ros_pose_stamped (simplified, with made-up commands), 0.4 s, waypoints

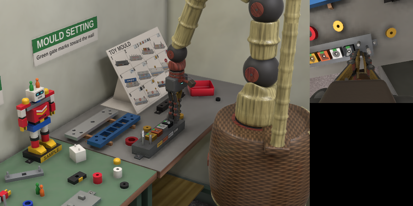R 353 -227 80, -1 0 -100, -52 -86 0, 9. Base. Camera 149 1698 1017, 14 -90 -42, -99 -15 0
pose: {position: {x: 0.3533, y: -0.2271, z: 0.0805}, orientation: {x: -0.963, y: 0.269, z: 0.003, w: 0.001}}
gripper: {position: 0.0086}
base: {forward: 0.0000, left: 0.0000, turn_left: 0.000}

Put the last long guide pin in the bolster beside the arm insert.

pose: {position: {x: 0.3538, y: -0.2271, z: 0.0935}, orientation: {x: -0.963, y: 0.269, z: 0.004, w: 0.001}}
gripper: {position: 0.0198}
base: {forward: 0.0000, left: -0.0002, turn_left: 0.000}
